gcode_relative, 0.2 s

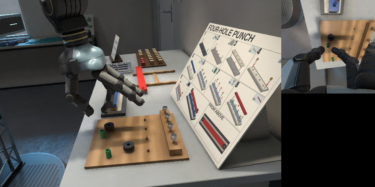R 606 -283 98, 11 1 -99, 99 0 11, 20, tips 0 -23 176, 30 122 159, 0 21 178, -30 125 157. Base. Camera 768 -801 360, -7 91 -40, 100 4 -8

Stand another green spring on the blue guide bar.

G91 G1 X4.2 Y-11.9 Z-16.1 A0.0 B0.0 C0.0 S20.6
